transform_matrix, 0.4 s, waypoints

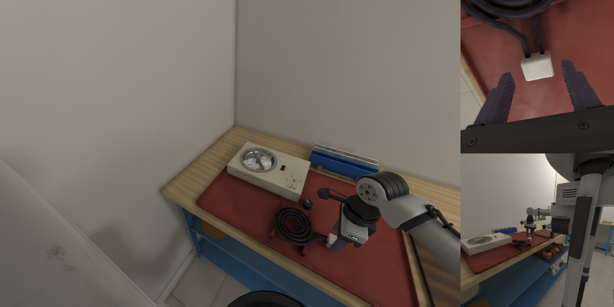R 590 -121 68, 0 0 -100, 100 -1 0, 55. Base. Camera 244 43 565, 67 39 -63, 50 -87 0
matrix: 0.008 1.000 -0.005 0.590 1.000 -0.008 -0.003 -0.121 -0.003 -0.005 -1.000 0.068; gripper: 0.055
base: 0.000 0.000 0.000

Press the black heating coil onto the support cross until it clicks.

matrix: 0.009 1.000 -0.004 0.591 1.000 -0.009 -0.003 -0.121 -0.003 -0.004 -1.000 0.039
